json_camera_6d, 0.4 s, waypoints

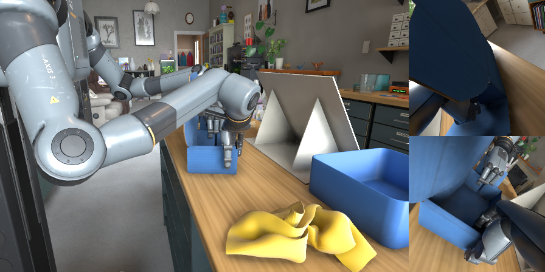R 65 63 720, -5 96 29, 10 -28 95, 33, tips 16 11 124, 25 60 125, 6 61 124, -17 99 121. L 24 8 909, 2 98 19, -20 -18 96, 0, tips 16 -44 106, 25 -58 109, 6 -45 63, -14 -43 56. Base. Camera 1096, -1 -96 -27
{"right": {"position": [0.065, 0.063, 0.720], "rotation": [-0.994, -0.072, 0.083, 0.100, -0.282, 0.954], "gripper": 0.033, "thumb": [0.016, 0.011, 0.124], "index": [0.025, 0.060, 0.125], "middle": [0.006, 0.061, 0.124], "ring": [-0.017, 0.099, 0.121]}, "left": {"position": [0.024, 0.008, 0.909], "rotation": [-0.979, 0.056, -0.195, -0.201, -0.178, 0.963], "gripper": 0.000, "thumb": [0.016, -0.044, 0.106], "index": [0.025, -0.058, 0.109], "middle": [0.006, -0.045, 0.063], "ring": [-0.014, -0.043, 0.056]}, "base": [0.000, 0.000, 0.000]}

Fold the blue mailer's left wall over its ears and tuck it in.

{"right": {"position": [0.065, 0.076, 0.711], "rotation": [-0.993, -0.084, 0.077, 0.098, -0.280, 0.955], "gripper": 0.026, "thumb": [0.017, 0.020, 0.124], "index": [0.025, 0.060, 0.125], "middle": [0.006, 0.061, 0.124], "ring": [-0.017, 0.091, 0.121]}, "left": {"position": [0.025, 0.010, 0.910], "rotation": [-0.979, 0.058, -0.196, -0.203, -0.176, 0.963], "gripper": 0.000, "thumb": [0.024, -0.063, 0.091], "index": [0.024, -0.038, 0.095], "middle": [0.006, -0.045, 0.063], "ring": [-0.013, -0.043, 0.057]}, "base": [0.000, 0.000, 0.000]}
